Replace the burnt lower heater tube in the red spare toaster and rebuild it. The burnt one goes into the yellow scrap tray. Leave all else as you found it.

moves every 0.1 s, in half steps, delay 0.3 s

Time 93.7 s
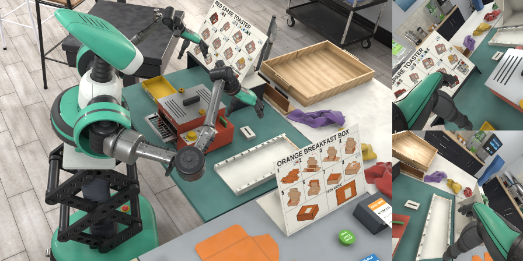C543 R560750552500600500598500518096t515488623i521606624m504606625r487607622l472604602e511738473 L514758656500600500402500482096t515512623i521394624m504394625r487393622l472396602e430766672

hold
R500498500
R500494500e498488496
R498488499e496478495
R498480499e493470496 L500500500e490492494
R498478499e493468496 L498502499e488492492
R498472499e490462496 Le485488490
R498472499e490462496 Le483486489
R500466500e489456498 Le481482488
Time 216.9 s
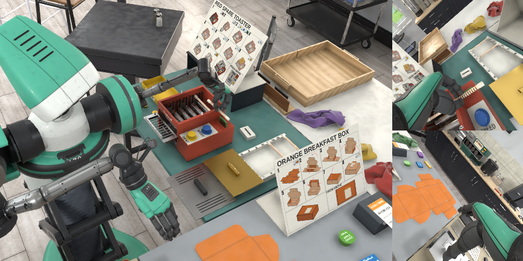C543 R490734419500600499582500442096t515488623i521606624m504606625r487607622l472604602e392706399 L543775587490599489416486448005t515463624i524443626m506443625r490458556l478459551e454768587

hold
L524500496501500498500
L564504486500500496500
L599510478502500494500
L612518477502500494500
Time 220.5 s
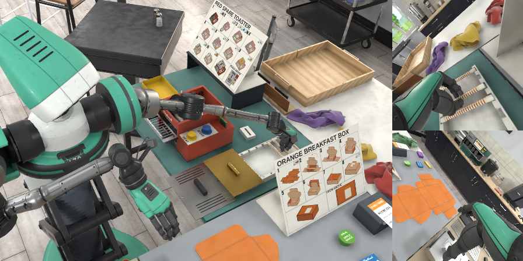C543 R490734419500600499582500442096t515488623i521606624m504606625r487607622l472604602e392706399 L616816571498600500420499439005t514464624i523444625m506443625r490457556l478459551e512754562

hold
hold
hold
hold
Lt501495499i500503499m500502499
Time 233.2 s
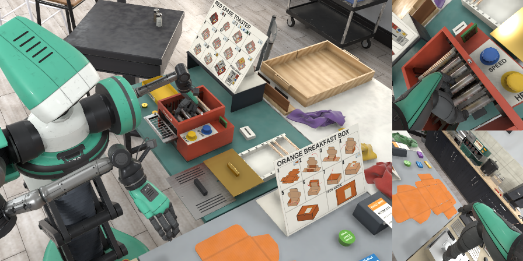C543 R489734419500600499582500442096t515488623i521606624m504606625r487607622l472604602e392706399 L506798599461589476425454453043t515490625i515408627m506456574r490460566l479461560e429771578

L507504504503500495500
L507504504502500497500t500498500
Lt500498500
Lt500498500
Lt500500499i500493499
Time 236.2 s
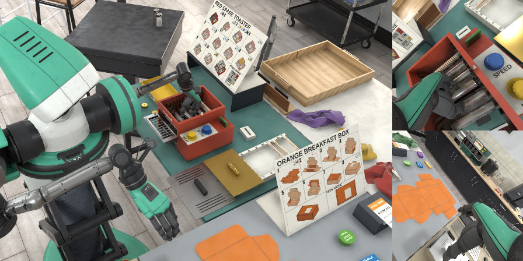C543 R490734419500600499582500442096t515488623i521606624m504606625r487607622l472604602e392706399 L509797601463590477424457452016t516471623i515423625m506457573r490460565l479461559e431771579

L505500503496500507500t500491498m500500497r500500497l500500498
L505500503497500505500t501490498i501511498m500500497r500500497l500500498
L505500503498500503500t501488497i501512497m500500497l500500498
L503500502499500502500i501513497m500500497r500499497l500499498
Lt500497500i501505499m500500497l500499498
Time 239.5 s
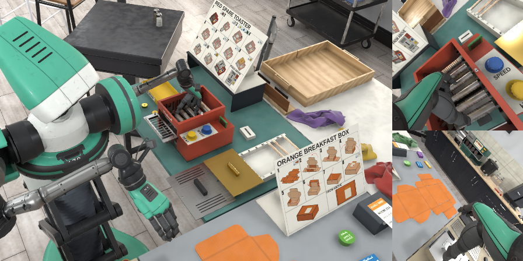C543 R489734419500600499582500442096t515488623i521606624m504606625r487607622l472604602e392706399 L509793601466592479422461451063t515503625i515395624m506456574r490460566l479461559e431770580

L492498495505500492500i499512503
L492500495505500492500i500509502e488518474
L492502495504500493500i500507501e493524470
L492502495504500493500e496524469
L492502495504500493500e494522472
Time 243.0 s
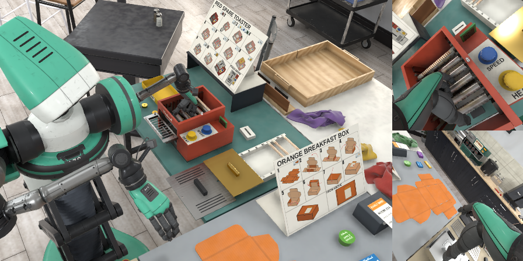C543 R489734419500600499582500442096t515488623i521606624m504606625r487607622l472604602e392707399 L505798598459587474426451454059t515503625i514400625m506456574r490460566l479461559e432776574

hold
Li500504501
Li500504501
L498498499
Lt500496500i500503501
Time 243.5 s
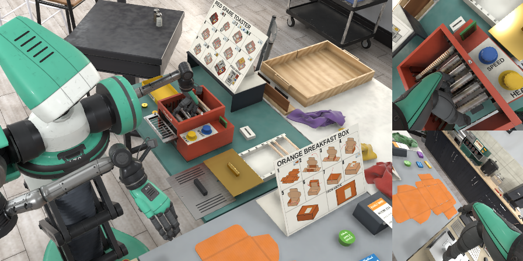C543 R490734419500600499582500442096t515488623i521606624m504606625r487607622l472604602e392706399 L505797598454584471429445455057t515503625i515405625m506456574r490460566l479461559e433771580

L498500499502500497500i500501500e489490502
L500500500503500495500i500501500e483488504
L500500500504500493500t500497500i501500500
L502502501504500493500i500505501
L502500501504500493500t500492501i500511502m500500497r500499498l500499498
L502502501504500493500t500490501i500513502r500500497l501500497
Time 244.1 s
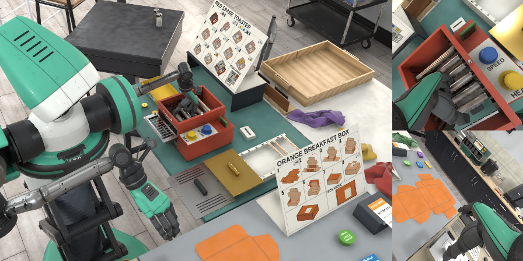C543 R490734419500600499582500442096t515488623i521606624m504606625r487607622l472604602e392706399 L505797598455585472428447455054t515499625i515404625m506456574r490460566l479461559e431770580

L502500501503500495500t500487500i501516501m500500497r500500497l501500497
L500500500503500495500t500494500i501510501m500500497r500500497l501500497
L500498500503500495500t501494500i501511500m500500497r500500497
L500500500503500495500t500501500i500505500m500500497r500500497l500500498
L500500500503500495500t500498500i500508500m500500497r500500497l500500498
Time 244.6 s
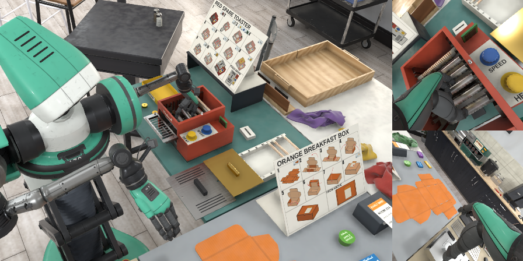C543 R490734419500600499582500442096t515488623i521606624m504606625r487607622l472604602e392706399 L506798599460588474426452453036t515486625i515414627m506456571r490460563l479461556e429770579

L502500501503500495500t500502500i500503500m500500497l500500498
L502498501t500498500i500506500m500500497r500499497l500499498
L502498501502500497500t500501500i500502500m500500497l500499498
L503498502t500498500i500504500
L503498502502500497500t500498500i501504500m500499498r499499499l500499499
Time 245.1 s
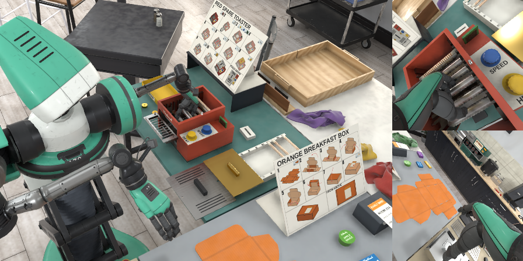C543 R490734419500600499582500442096t515488623i521606624m504606625r487607622l472604602e392706399 L506798599464590477424457452033t516484625i515418627m507456566r490460558l479461553e428771578

L505498503t500487497i501515497
L503500502t499498499i499505498m500501508r500501507l500501506
Lt499504499i499500498m500501508
Li499494500
Lt500504500i500496500m500500505r500500502
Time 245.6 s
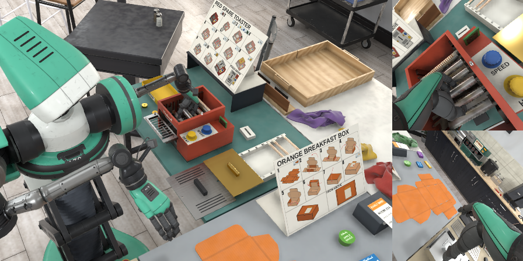C543 R490734419500600499582500442096t515488623i521606624m504606625r487607622l472604602e392706399 L507798600465591478423459451021t516477624i516427626m507455563r490459556l478459551e428771577

Lr500500502l500500502
Lr500500502
Lr500500502
L502498501t500499500l501500501
L503498502499500502500t501494500i501505500l501500500
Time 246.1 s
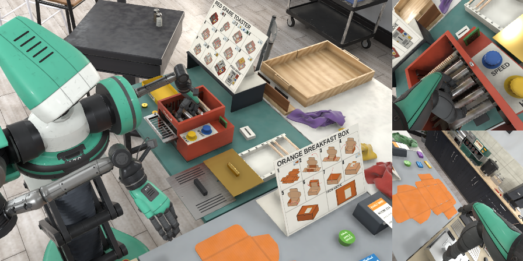C543 R490734419500600499582500442096t515488623i521606624m504606625r487607622l472604602e392706399 L508798600465591478423459451030t515484624i515421625m507457574r490460564l478461558e428771578

L505498503498500503500t501489499i501510499m500500497r500500497l501500498
L505498503497500505500t501485497i502515498
L507496504497500505500t500490498i501511498m500500497r500500497l501500497
L507496504497500505500t501493498i501509498m500500497r500500497
L505498503497500505500t500499500i500502500m500500497r500500497l500500498
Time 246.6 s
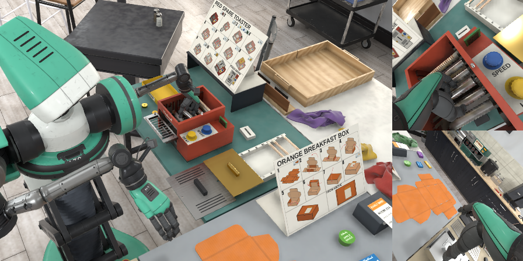C543 R490734419500600499582500442096t515488623i521606624m504606625r487607622l472604602e392706399 L508798600464591477424457452019t516476624i516426625m507457572r490460564l479461558e429771578

L505498503497500505500t500498500i500503500m500500497r500500497l500500498
L507498504497500505500i500503500m500500497r500500497l500500498
L507498504497500505500t501490498i501511497m500500497l500499498
L507498504t500492499i500508498m500500497r500499498l500499498
L502498504499500502500t500498500i500502500m500500497l500499498
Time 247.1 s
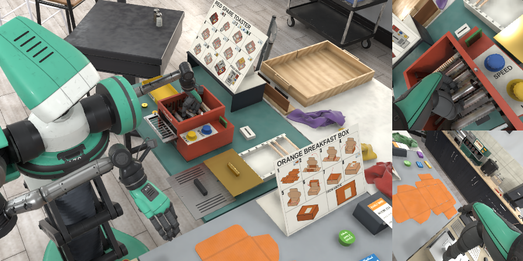C543 R490734419500600499582500442096t515488623i521606624m504606625r487607622l472604602e392706399 L510798601460588474426452453007t516467622i516435624m507457568r490460560l479461554e433770581

Lt499504502i499496502m500499498
Lt499506502i499495502m500499500r499498500l500499500
Lt499511502i499493502m500500511r499500509l500502508
Li499493502
Lt500506501i499495501
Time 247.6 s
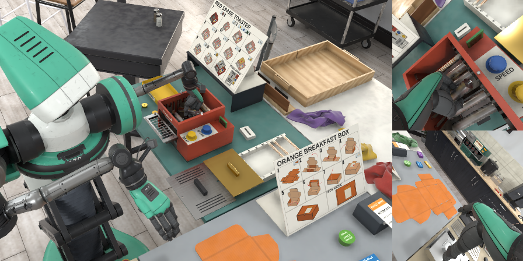C543 R490734419500600499582500442096t515488623i521606624m504606625r487607622l472604602e392706399 L511797602458587473427450454002t516464622i516439624m507456563r491459558l479459552e435769582

hold
hold
Li500501500
Li500502500
Li500503499
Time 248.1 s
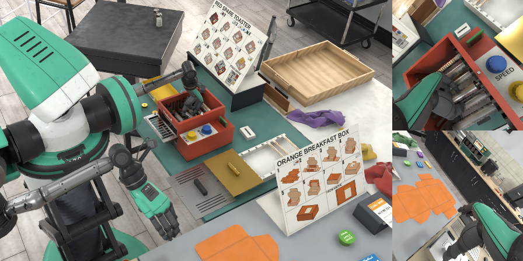C543 R490734419500600499582500442096t515488623i521606624m504606625r487607622l472604602e392706399 L511797602458587473427450454016t515474624i515430626m507456574r490459566l478461560e435769582

Li500504499
hold
Li500504499
hold
Li500505499
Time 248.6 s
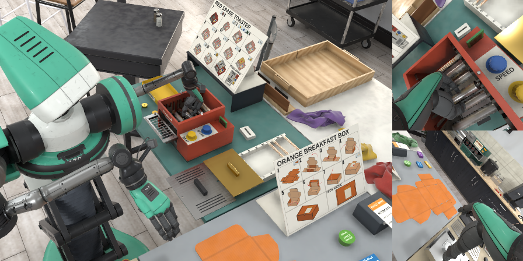C543 R490734419500600499582500442096t515488623i521606624m504606625r487607622l472604602e392706399 L511797602458587473427450454016t515474624i515430626m507456574r490459566l478461560e435769582

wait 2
Lt500497500i501502500
Lt500496500i501501500
Lt500496500i501500500
Lt500496500i500501500
Lt500496500
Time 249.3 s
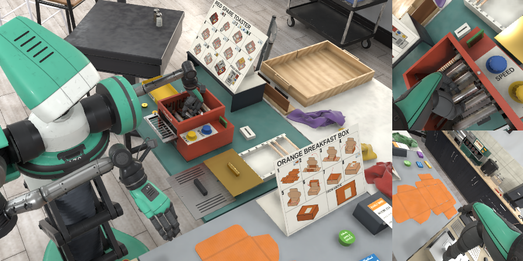C543 R490734419500600499582500442096t515488623i521606624m504606625r487607622l472604602e392706399 L511797602458587473427450454015t515473624i514431625m507456574r490459566l478461560e435769582

Lt500498499i500505499r500500499
Lt500494498i501511498m500500497r500500497l501499498
Lt501489496i502516496
Lt501487496i502518495m500500497r500500497l501499497
Lt501487496i502518495m500500497r500500497
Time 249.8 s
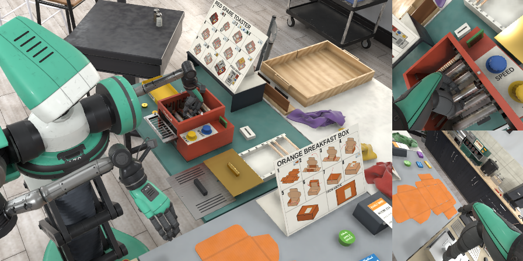C543 R490734419500600499582500442096t515488623i521606624m504606625r487607622l472604602e392706399 L511797602458587473427450454009t515467624i515430626m507456574r490459566l478461560e435769582

Lm500500497l501500498
Lm500500497r500500497l500500498
Li503517495m500500497l500500498
Lm500500497r500499497l500500498
hold
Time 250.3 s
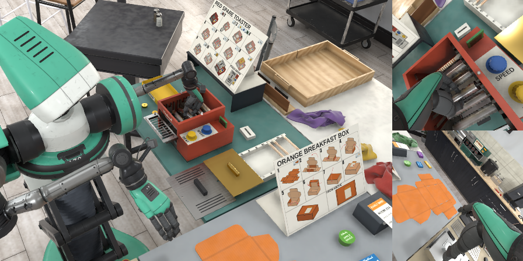C543 R490734419500600499582500442096t515488623i521606624m504606625r487607622l472604602e392706399 L511797602458587473427450454007t515466623i515432625m507456569r490459562l479460556e435769582

Lm500500497r500499497l500499498
hold
hold
L498496499504500493500t503481493i504523492m500499499r500499499l500499499
L495492497512500481500t503479492i504525491
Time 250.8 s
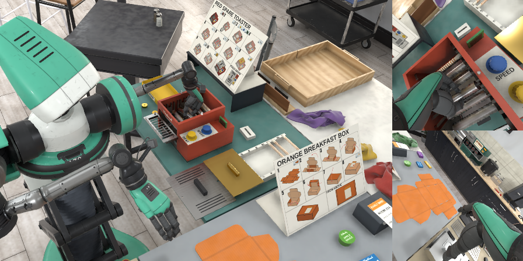C543 R490734419500600499582500442096t515488623i521606624m504606625r487607622l472604602e392706399 L511797602458587473427450454007t515466623i515432625m507456565r490459558l479460553e435769583

L494490494517500473500r500499499l500499499
L494490494519500470500t502478491e452526453
L494492494519500470500e462540437
L493492496520500468500e469548426
L493488496519500470500e479548422
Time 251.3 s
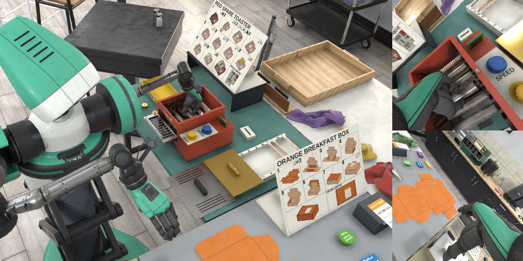C543 R490734419500600499582500442096t515488623i521606624m504606625r487607622l472604602e392706399 L511797602468592479422461451007t516466623i516433625m507455563r490457556l478458551e430771579

L495482497517500473500e489542429
L498470496513500480500e504534446
L498460496510502485500e517528466
L498446499505502492500e536524488
L500434500e560522507
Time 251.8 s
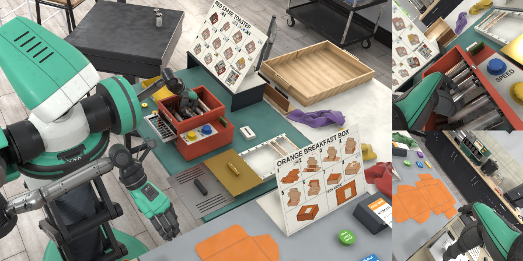C543 R490734419500600499582500442096t515488623i521606624m504606625r487607622l472604602e392707399 L510794602493600495416491447006t517465623i515433625m507455563r490457556l478458551e423781562

L502426501e574516521
L502428501e564504534
L500446500
L500472500
hold
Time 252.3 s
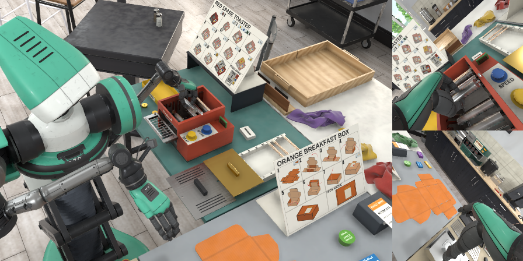C543 R490734419500600499582500442096t515488623i521606624m504606625r487607622l472604602e392706399 L510780601500600500415500447007t517465623i516433625m507455563r490457556l478458551e434787559

hold
hold
L520492494502500501500
L544488488503498502500
L562490480505498503500
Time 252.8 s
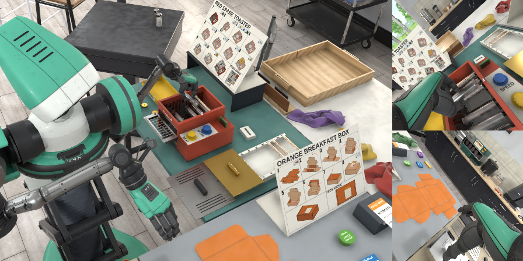C543 R490734419500600499582500442096t515488623i521606624m504606625r487607622l472604602e392706399 L510773601500600500415500447007t517465623i516433625m507455563r490457556l478458551e438786563

L572498477505498503500t500479492i504525491
L584502468506500502500
L596504462506500502500
L600504455508498503500
L601504450507498504500
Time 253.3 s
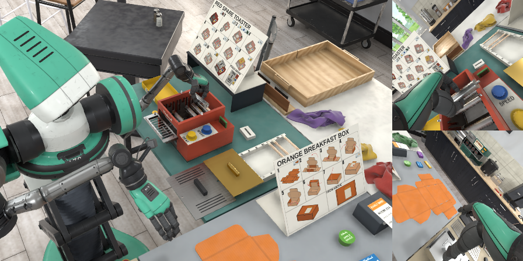C543 R490734419500600499582500442096t515488623i521606624m504606625r487607622l472604602e392706399 L523772597497600503416499446007t516465623i517433625m507455563r490457556l478458551e446785568

L598504446508498503500
L596506443508500503500
L594508439508500503500t504478491i501525491
L589512436508498503500e576472504
L586514432508498503500e575472498
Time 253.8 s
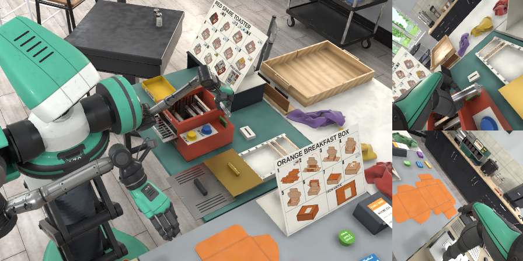C543 R490734419500600499582500442096t515488623i521606624m504606625r487607622l472604602e392706399 L548774586494599509416500445007t514466623i518433625m507455563r490457556l478458551e463780574

L580516435506500502500e569472492
L551510457503500502500
L521504482
hold
hold
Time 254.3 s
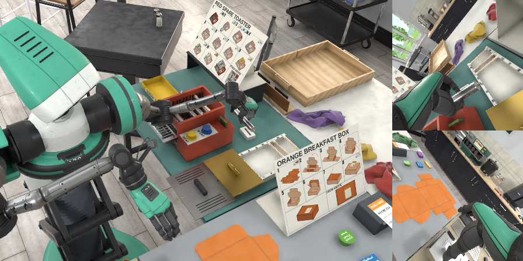C543 R490734419500600499582500442096t515488623i521606624m504606625r487607622l472604602e392706399 L569777570491598516417501445007t516466623i516433625m507455563r490457556l478458551e483774574

hold
hold
hold
Le496490514
Le493480526
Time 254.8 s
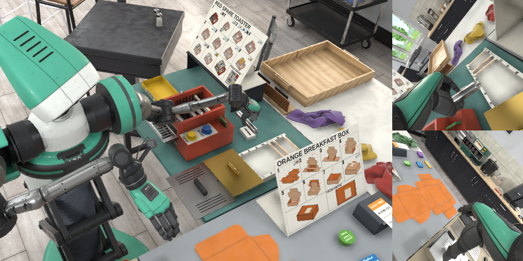C543 R490734419500600499582500442096t515488623i521606624m504606625r487607622l472604602e392706399 L570777569490598515417501444007t516466623i516433625m507455563r490457556l478458551e485773573

Le492474531
hold
L500498500t504478491i503524491
hold
hold
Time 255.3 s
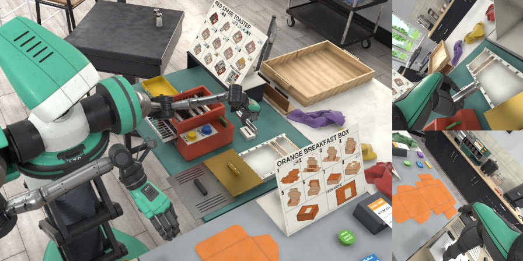C543 R490734419500600499582500442096t515488623i521606624m504606625r487607622l472604602e392706399 L570777569490598515417501444007t516466623i516433625m507455563r490457556l478458551e484769577

L529506469502500501500
L559516441505500503500e563470483
L573520426508498503500e576460477
L565524432508498503500e568462475
L547526449t500478491
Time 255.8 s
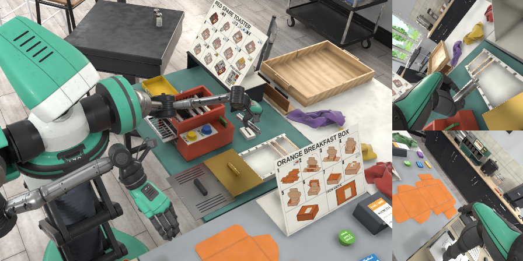C543 R489734419500600499582500442096t515488623i521606624m504606625r487607622l472604602e392706399 L573778565490598516417500445007t518466623i515433625m507455563r490457556l478458551e486768577

L530532467502500501500
L516550482
L509568489
L503588495
L502594497t499478491e485520498
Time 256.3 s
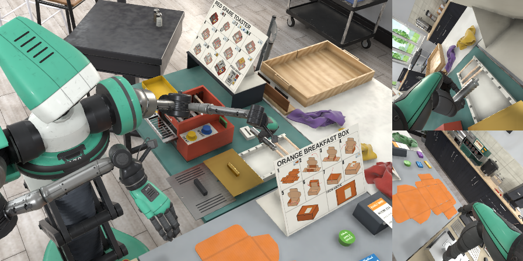C543 R490734419500600499582500442096t515488623i521606624m504606625r487607622l472604602e392707399 L586786552487597521417501444007t518466623i515433625m507455563r490457556l478458551e500761571

L498586499
L497566501
L498536499
L500512500
hold
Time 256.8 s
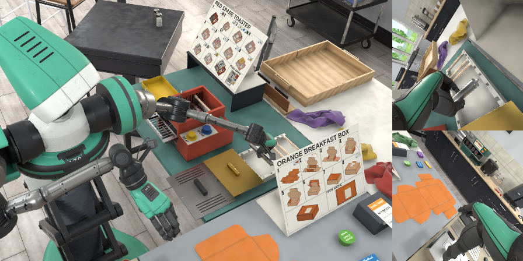C543 R490734419500600499582500442096t515488623i521606624m504606625r487607622l472604602e392707399 L587807551487597520417501444007t517466623i515433625m507455563r490457556l478458551e498765570

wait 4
L498498499t499478491i504525491
hold
hold
hold
L499498502e503490507
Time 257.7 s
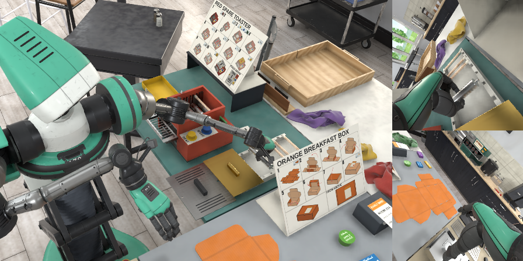C543 R490734419500600499582500442096t515488623i521606624m504606625r487607622l472604602e392707399 L587810551487597520417501444007t517466623i515433625m507455563r490457556l478458551e497766569

Le507476514
Le511466519
hold
hold
hold
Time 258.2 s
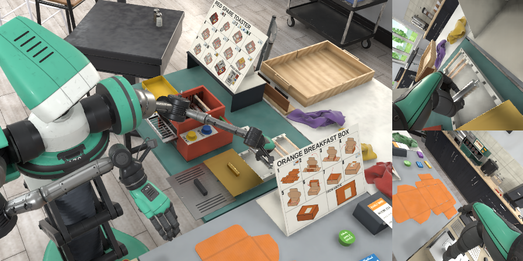C543 R490734419500600499582500442096t515488623i521606624m504606625r487607622l472604602e392706399 L587810551487597520417501444007t516466623i515433625m507455563r490457556l478458551e498764571

L499500502490504494500
L498502503481508488500e464516520
L496504507476510485500
L497504505475512484500
L497504505475512484500
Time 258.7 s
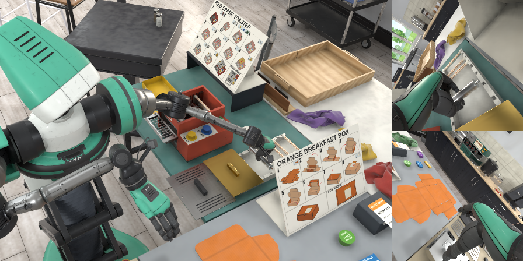C543 R490734419500600499582500442096t515488623i521606624m504606625r487607622l472604602e392706399 L587810551490598516416501445007t516466623i515433625m507455563r490457556l478458551e498762573

L498504503475510484500t499478491
L500504504474510486500
L498508506475510487500
L498516503483506489500
L497522501
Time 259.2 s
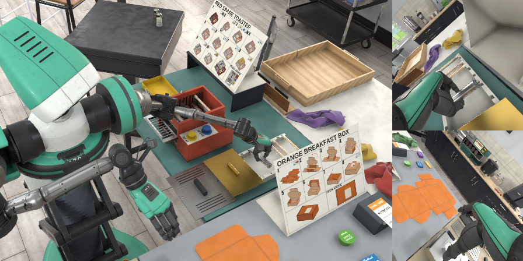C543 R490734419500600499582500442096t515488623i521606624m504606625r487607622l472604602e392706399 L587811551504600495412501453007t515466623i515433625m507455563r490457556l478458551e486768577

L499518502e493500503
L498512503502500501500
L499510502507500504500t503478491
L500512500512500508500
L502514497515500510500
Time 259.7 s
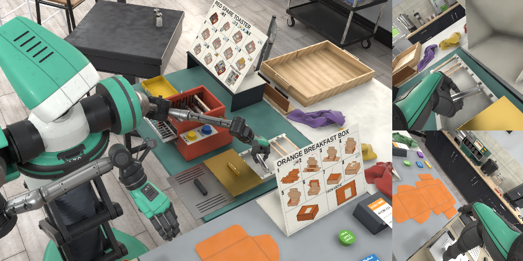C543 R490734419500600499582500442096t515488623i521606624m504606625r487607622l472604602e392706399 L587815552509599486410502457007t513466623i515433625m507455563r490457556l478458551e479772578

L502512497513500509500
L501512498t504478492
L500512500502500504500
hold
hold
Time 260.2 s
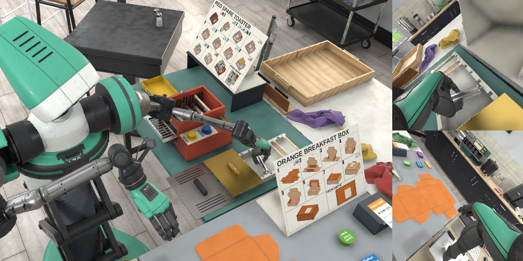C543 R489734419500600499582500442096t515488623i521606624m504606625r487607622l472604602e392706399 L587817552504600496410501457007t513466623i515433625m507455563r490457556l478458551e484770577

L499500502t505478492i504524492
L499488502
L500478500
L499470497
L499468497
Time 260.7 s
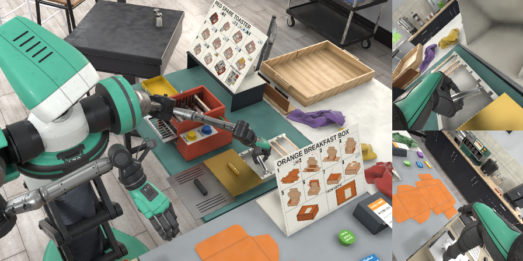C543 R489734419500600499582500442096t515488623i521606624m504606625r487607622l472604602e392707399 L587817552502600496410501457007t513466623i515433625m507455563r490457556l478458551e484769577

L499470497
L501480498
hold
hold
hold
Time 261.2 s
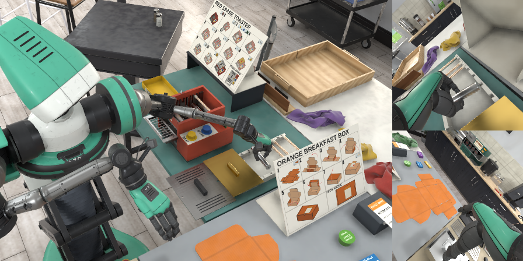C543 R490734419500600499582500442096t515488623i521606624m504606625r487607622l472604602e392706399 L587810551503600496410500457007t515466624i515434625m507455563r490457556l478458551e485768578

hold
L500502500503490502500
L501506498505478503500
L502510497507470504500
L501512498507472504500e529496485
L500516500505482503500e518496490
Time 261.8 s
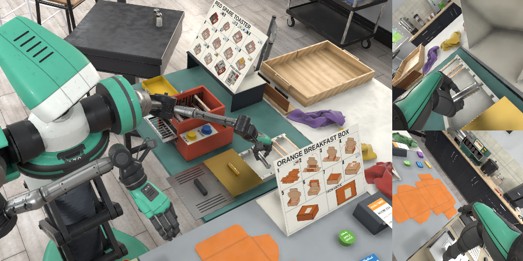C543 R490734419500600499582500442096t515488623i521606624m504606625r487607622l472604602e392706399 L587810552502600497411500455007t515466624i515434625m507455563r490457556l478458551e485768577

L497522501503492502500t503477491e506500494
L496516502e498502499
L497510505
L500508500505500503500
L501512498512500508500
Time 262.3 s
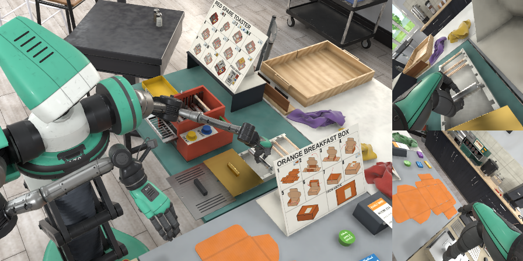C543 R490734419500600499582500442096t515488623i521606624m504606625r487607622l472604602e392706399 L587814551499600501420500439007t515466624i515434625m507455563r490457556l478458551e490768574

L502514497515500510500
L502512497513500509500
L501506498508500505500
hold
L498502499
